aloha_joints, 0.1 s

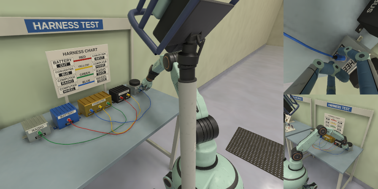R joints 29 33 80 32 36 -51, 602 -278 46, 47 0 -88, 88 1 47, 38, tips 0 29 102, 22 14 147, -22 13 147. Torso joints 177. Base. Camera -214 593 638, 61 -64 -46, -72 -70 2
[0.512, 0.575, 1.401, 0.551, 0.631, -0.884, 0.27, 0.000, 0.029, 0.102, 0.022, 0.014, 0.147, -0.022, 0.013, 0.147, 0.177, 0.000, 0.000, 0.000]

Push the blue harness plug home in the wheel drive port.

[0.514, 0.562, 1.407, 0.548, 0.638, -0.880, 0.27, 0.000, 0.028, 0.103, 0.023, 0.014, 0.147, -0.023, 0.013, 0.147, 0.177, 0.000, 0.000, 0.000]
